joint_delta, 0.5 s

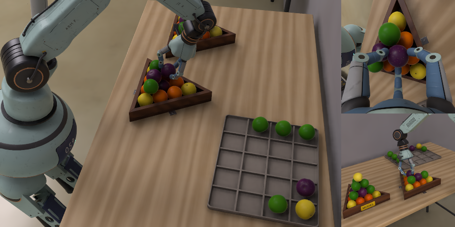R joints -36 36 92 10 65 27, 316 324 107, -42 0 -91, 91 7 -42, 46, tips 0 -31 146, 27 16 146, -27 16 146. Torso joints 263. Base. Camera 614 -895 1113, -17 69 -70, 97 24 0

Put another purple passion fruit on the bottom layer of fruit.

R502509501501489496507t500496500i504502500m496502500 B500500500
